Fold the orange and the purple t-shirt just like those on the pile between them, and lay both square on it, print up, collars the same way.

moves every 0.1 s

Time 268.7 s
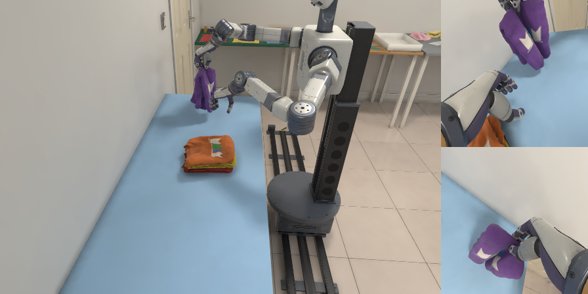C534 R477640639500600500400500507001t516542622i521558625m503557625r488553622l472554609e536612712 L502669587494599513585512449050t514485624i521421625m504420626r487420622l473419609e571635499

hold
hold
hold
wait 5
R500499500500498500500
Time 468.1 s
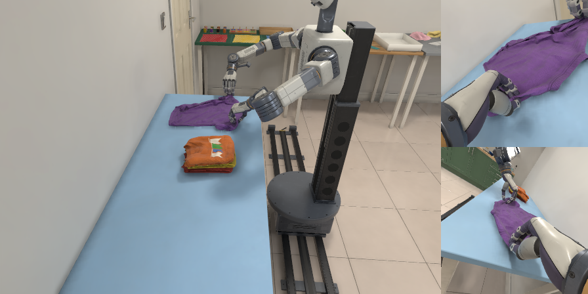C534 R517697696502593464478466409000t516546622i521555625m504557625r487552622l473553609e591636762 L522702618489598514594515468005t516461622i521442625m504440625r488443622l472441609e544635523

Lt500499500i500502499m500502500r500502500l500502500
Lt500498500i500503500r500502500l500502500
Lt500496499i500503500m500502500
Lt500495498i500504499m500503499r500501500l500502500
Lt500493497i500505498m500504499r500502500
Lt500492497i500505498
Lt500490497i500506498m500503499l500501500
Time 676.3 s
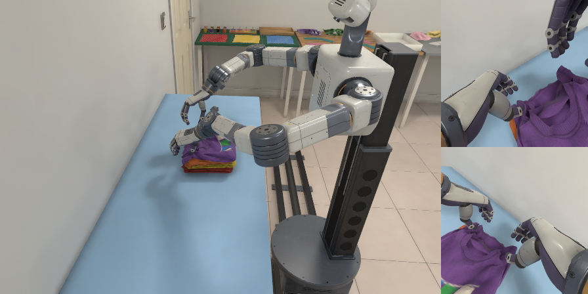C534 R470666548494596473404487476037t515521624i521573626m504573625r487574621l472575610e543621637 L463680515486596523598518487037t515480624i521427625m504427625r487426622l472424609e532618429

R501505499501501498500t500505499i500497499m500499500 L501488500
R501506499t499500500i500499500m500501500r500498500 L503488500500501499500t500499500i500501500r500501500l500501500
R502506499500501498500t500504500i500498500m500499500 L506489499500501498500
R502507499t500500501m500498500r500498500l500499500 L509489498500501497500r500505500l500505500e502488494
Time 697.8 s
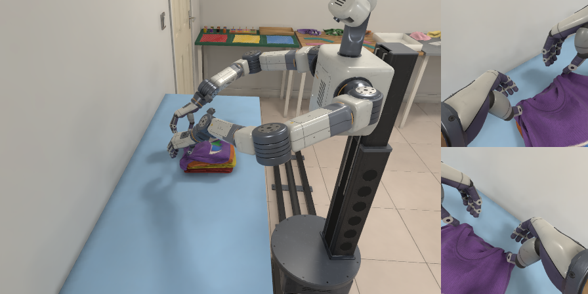C534 R457680547492595471404485479033t515523624i521571625m504571625r487571621l472573609e538627630 L461680512490595528598515485033t515477624i521429625m504429625r488429621l472426609e533616426

R495491500m500501500l500501500 L495491499t500501500i500499500m500499500r500499500l500499500e498494502
R497485501m500501500 L497486499
R499482502 L500482498
R502479503e501487505 L502478497
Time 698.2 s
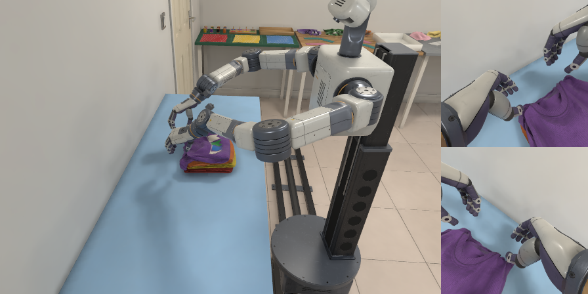C534 R456674548491595471404485479034t515522624i521571625m504572625r487572621l472574609e538625630 L460674511489595528598516485034t515478624i521428625m504428625r488428621l472426609e533613426

R504478503e502487506 L504478497
R507480504e503489507 L506479497
R508482504e504493507 L508483497
R506486503e504492507 L507486497
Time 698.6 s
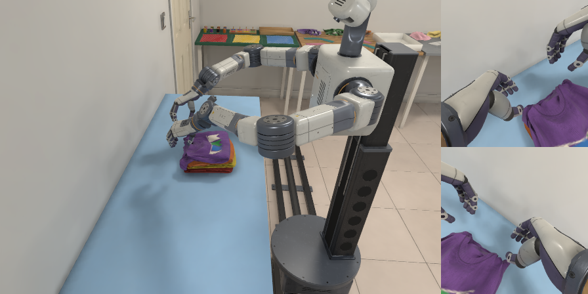C534 R458666549491595471404485479034t515522624i521571625m504572625r487572621l472574609e539620633 L462666510489595528598516485035t515478624i521428625m504428625r488428621l472426609e535608423

R505491502500500500500e503494505 L506491498
L503496498
R501499501
hold
hold
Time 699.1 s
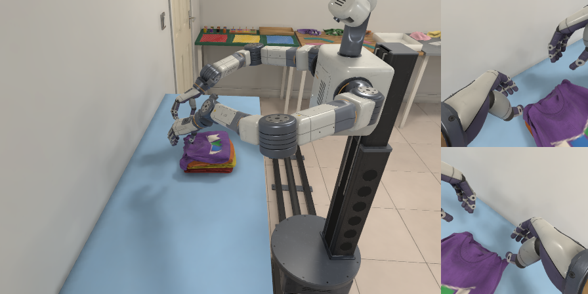C534 R460664550491595471403485479034t515522624i521571625m504572625r487572621l472574609e540619634 L463664509489595528598516485035t515478624i521428625m504428625r488428621l472426609e535606422

hold
R502498502t500496500i500503500m500503500r500503500l500503500 L502498498500499500500t500503500i500497500m500497500r500497500l500497500
R504496505501501501500t500493500i500506500m500506500r500506500l500506500 L504496496t500506500i500494500m500494500r500494500l500494500
R507493508 L507493493499499501500t500506500
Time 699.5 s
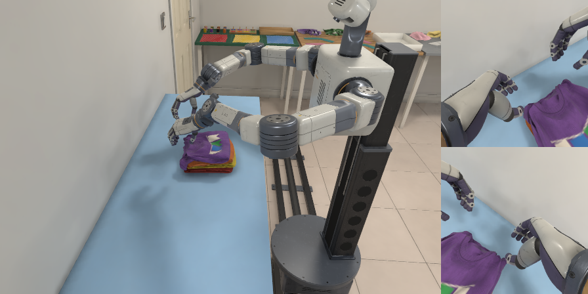C534 R461663551490595471403484479043t514518624i521576625m504576625r487576621l472578609e541619635 L464663508489595527598516486043t515482624i521424625m504424625r488424621l472421609e536606421

R510492511501501501500t501494500i500506500m500505500r500506500l500505500 L510491490t500506500i500495500m500495500r500495500l500495500
R513490514501501501500m500504500l500504500 L512489487499499501500t500505500i500496500m500496500r500496500l500496500
R515488516502502501500t500495500i500505500m500505500r500505500l500505500 L514488485498499501500t500505500i500495500m500495500r500495500l500495500
R516487517502502501500t500496500i500504500m500504500r500504500l501503500 L514488484498498501500t500504500i500495500m500496500r500495500l501497500
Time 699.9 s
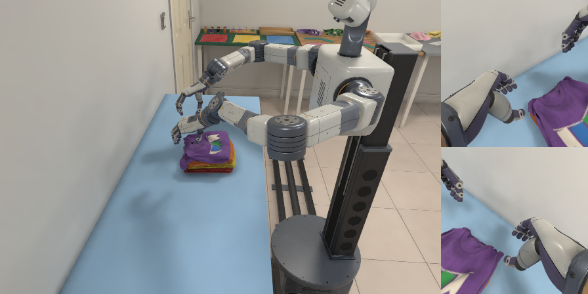C534 R466659557488596474403483481054t515512624i521581625m504582625r487582621l472584609e545617640 L469659502486596525598517487054t515488624i521419625m504418625r488418621l472415609e540604416

R515488518502502501500t500495500i500505500m500505500r500505500l500504500 L515489483498498500500t500505500i500495500m500495500r500495500l501496500
R515489518502501500500t500495500i500505500m500505500r500505500l500505500 L515490484498499500500t500505500i500496500m500496500r500496500l500496500
R515490518502501500500t500496500i500504500m500504500r500504500 L514490484498499501500t500505500i500496500m500495500r500496500l500496500e513490487
R516492517502502501500t500495500i500504500m500504500r500505500l501501500 L514491484498499501500t500505500i500495500m500495500r500495500e514492486
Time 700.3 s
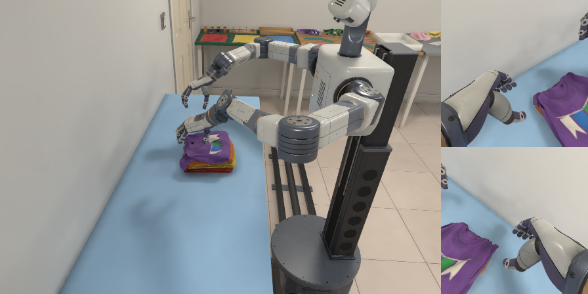C534 R472654565487596476403482483065t515507624i521587625m504587625r487588621l472590609e552614647 L475654496485596522598518489066t515494624i521413625m504413625r487412622l472410609e545601409

R516493517502502501500t500496500i500504500m500504500l500503499 L515492484498498501500t500505500i500495500m500495500r500495500l500497499e514493487
R516493517502502501500t500495500i500505500m500505500r500505500l500505498 L515493484498498500500t500505500i500495500m500496500r500495500l500495498e514496487
R515493517502501501500t500496500 L514494484498499500500t501505500i500495500m500496500r500495500l500494498
R515494518503502501500t500494500i500505500m500505500r500505500l500504498 L514494483498499501500t501505500i500495500m500495500r500495500l500495498
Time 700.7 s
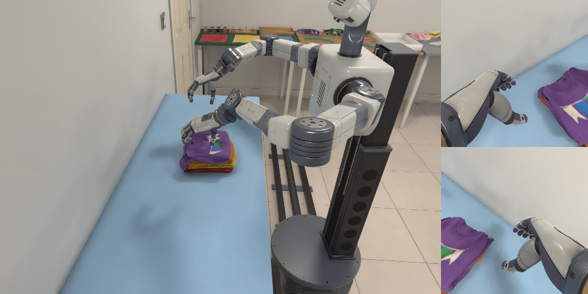C534 R479651572484597480403481485076t515501624i521592625m504592625r487593621l473592608e559613652 L481652489483597519598519490078t515500624i521406625m504407625r487406622l473406607e551599404

R515495518l500505498 L515495484498499501500t500505500i500496500m500495500r500495500l500495498
R516495518502502500500t500495500i500506500m500506500r501505500l499507497 L515495484498498501500t500505500i500496500m500495500r500496500l500496498
R516495518502502501500t500496500r501504500 L515495484497498500500t500505500i500495500m500495500r500495500l500496498
R515495517502502501500t500495500i500503501m501506500r500506500l500505498 L514495484t500504500i500496500m500495500r500496500l499496498
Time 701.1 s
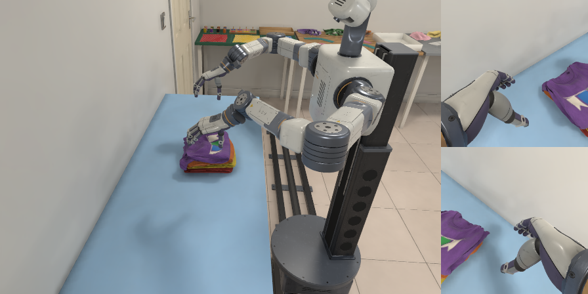C534 R485649580482597483403480487089t515495624i521599625m504599625r488599622l472599605e568611657 L487649482482597516598520492092t515507624i521400625m504400625r487400622l473402605e558599399

R515496517502501501500t500496500i500503500r500505500l500503498 L514496484498499501500t500504499i500496500m500495500r500495500l499495497
R514497516502501500500t500495499i500505499m500505500r500505500l500504498 L513497486498499501500t500503499i500496499m500496500r500496500l499495498
R512498514502501500500t500496499i500505499m500505500r500505500l500504498 L512498487498498501500t500504499i500496499m500496500r500496500l500495497
R510499511 L509498489r500497500
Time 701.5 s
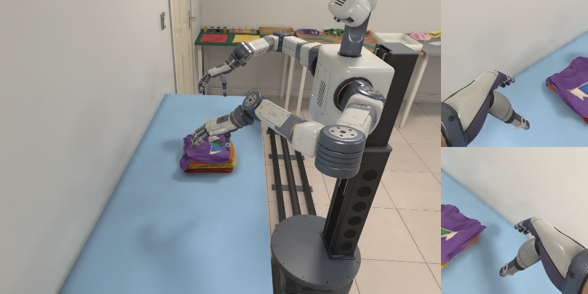C534 R491648586481597486403480488096t515489623i521605624m504605625r488606622l472604602e576610660 L493648476480597513598521494096t515512623i521396625m504395625r487394622l472396603e565599394

R508499509501501501500 L507499491499499500500
R506499507 L505499494
R504500505501501500500 L505500496
R502500503
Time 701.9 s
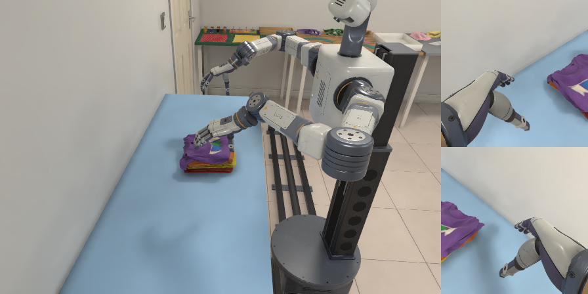C534 R493648588481597487403479489096t515488623i521606624m504606625r487607622l472604602e580610661 L495648474480597512598521494096t515512623i522394624m504394625r487393622l472395602e568600392

hold
L499500499
hold
hold
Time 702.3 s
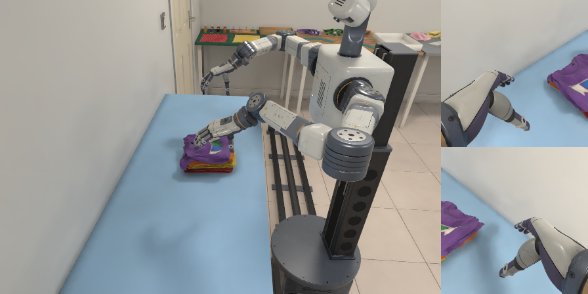C534 R493648589481597487403479489096t515488623i521606624m504606625r487607622l472604602e580609662 L495648473480597512598521494096t515512623i522394624m504394625r487393622l472395602e568600392

hold
hold
hold
hold
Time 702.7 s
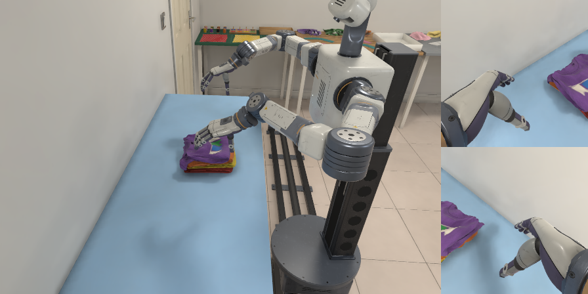C534 R493648589481597487403479489096t515488623i521606624m504606625r487607622l472604602e580609662 L495648473480597512598521494096t515512623i522394624m504394625r487393622l472395602e568600392

hold
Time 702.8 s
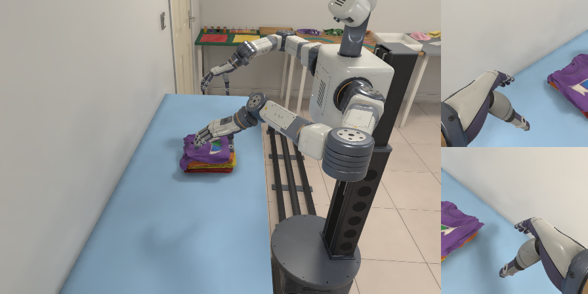C534 R493648589481597487403479489096t515488623i521606624m504606625r487607622l472604602e580609662 L495648473480597512598521494096t515512623i522394624m504394625r487393622l472395602e568600392

hold
hold
hold
hold
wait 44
done
